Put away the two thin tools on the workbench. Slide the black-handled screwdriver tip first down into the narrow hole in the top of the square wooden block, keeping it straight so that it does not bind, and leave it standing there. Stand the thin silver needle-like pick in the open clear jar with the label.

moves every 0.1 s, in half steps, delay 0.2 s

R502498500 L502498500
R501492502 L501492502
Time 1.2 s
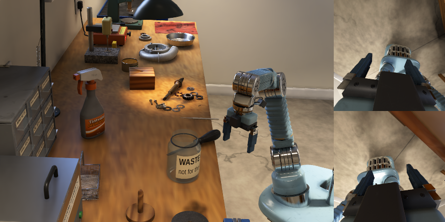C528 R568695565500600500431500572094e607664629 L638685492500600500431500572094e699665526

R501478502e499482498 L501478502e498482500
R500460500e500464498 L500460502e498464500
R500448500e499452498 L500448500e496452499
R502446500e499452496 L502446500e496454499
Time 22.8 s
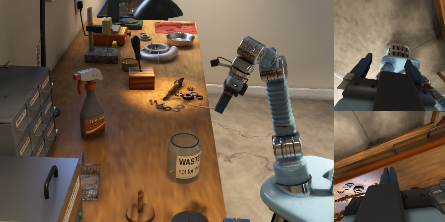C528 R548665572460591490483483403004e608650637 L638672492500600500431500572094e699652526

R490432446437546508500
R490432446433544505500
R492434447432542502500
R494436447431540498500
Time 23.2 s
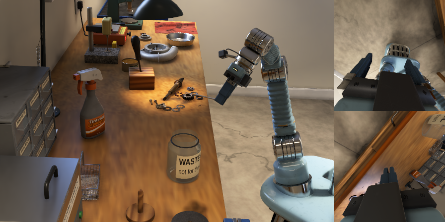C528 R546650560446578469455442433004e609650636 L638672492500600500431500572094e699652526

R494436447427536495500
R492438449426532493500
R493440449427528489500
R493440449425524486500
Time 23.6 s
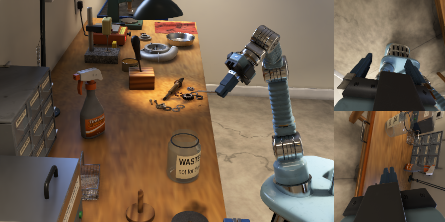C528 R544639550437562453442422476004e610650636 L638672492500600500431500572094e699652526

R496440448424520484500
R495442452422516482500
R495444452423510480500
R495446452423506478500
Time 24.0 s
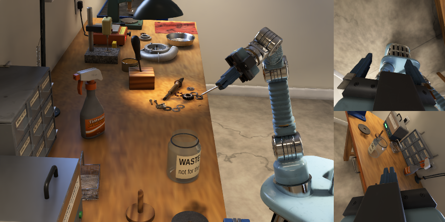C528 R542628540432539438435429527004e610650636 L638672492500600500431500572094e699652526

R497446452425502478500
R498450456429500477500
R499456463439496479500
R499464469448496484500e507498481
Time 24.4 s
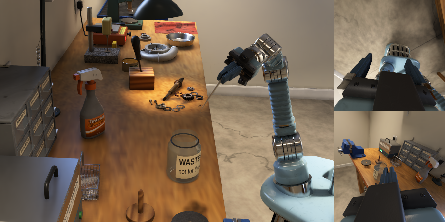C528 R541616528432510427428469562004e609650634 L638672492500600500431500572094e699652526

R499474479463496489500
R503482486477496493500
hold
R501494502496500499500
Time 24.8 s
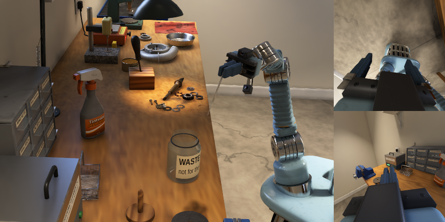C528 R541610522435494424425495566004e610650631 L638672492500600500431500572094e699652526

R501496502
hold
hold
R493496494
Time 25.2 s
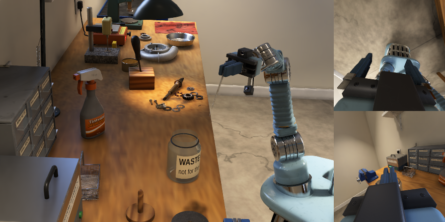C528 R541609522435492424424500565004e610650631 L638672492500600500431500572094e699652526

R482496481
R466496463500502500500
R453496448
R445498438
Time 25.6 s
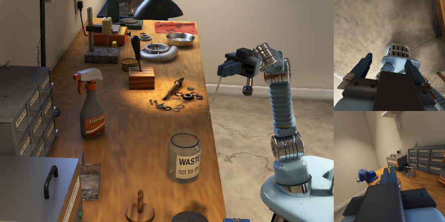C528 R539609520435492424424500565004e610650628 L638672492500600500431500572094e699652526

R443502437500500498500
R451520447505500495500
R461538458508500492500
R470556468513500489500
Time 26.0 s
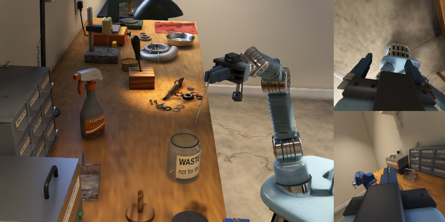C528 R527610507434494425425500566004e602655607 L638672492500600500431500572094e699652526

R477568474515500487500
R479574477515500487500
R481572477515500487500
R482568479515500487500
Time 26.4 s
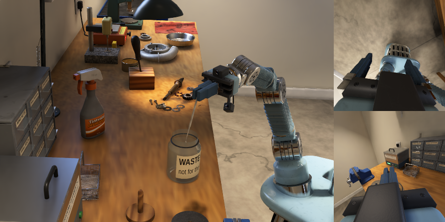C528 R521621500434504425425500566004e599658602 L638672492500600500431500572094e699652526

R487558485513500489500
R492546490508500492500
R495534495506500493500
R499522498
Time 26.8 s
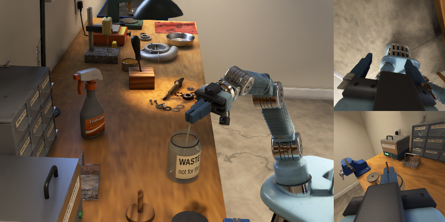C528 R517635496435517426425500566004e596661598 L638672492500600500431500572094e699652526

R500514500502500499500
hold
hold
hold
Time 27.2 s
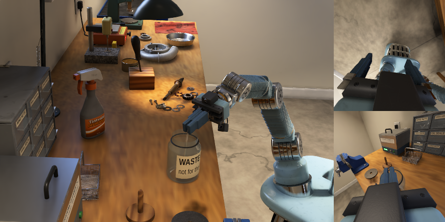C528 R516641495436522426425501566004e596661598 L638672492500600500431500572094e699652526

hold
R500496502500500500524
hold
hold
R502498500
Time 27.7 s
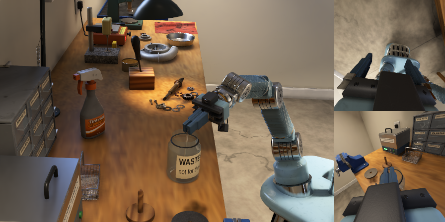C528 R516641495436522426425500566006e596661598 L638672492500600500431500572094e699652526

R502496500
R502490500
R503482505500500500528
R510470511
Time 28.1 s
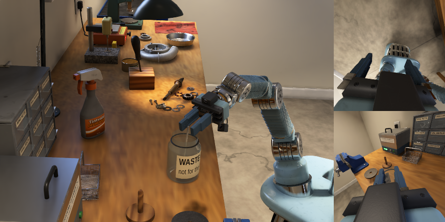C528 R516641495436522426425500566028e595661598 L638672492500600500431500572094e699652526

R520460521
R535460541
R550468559
R560472570
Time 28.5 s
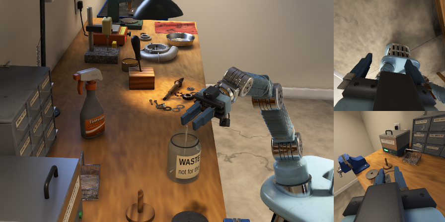C528 R518636496436522426425500566028e596661597 L638672492500600500431500572094e699652526

R560478570
R547484554
R533488536
R516494518
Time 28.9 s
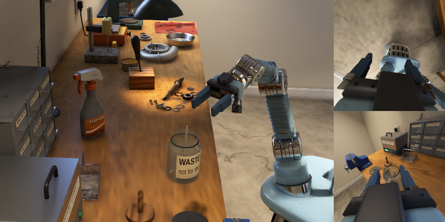C528 R530630510436521426425500566056e605652617 L638672492500600500431500572094e699652526

hold
hold
hold
hold
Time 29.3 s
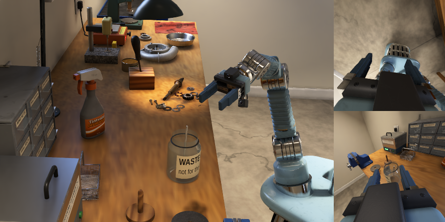C528 R533630514436522426425500566056e606651620 L638672492500600500431500572094e699652526

hold
hold
hold
hold
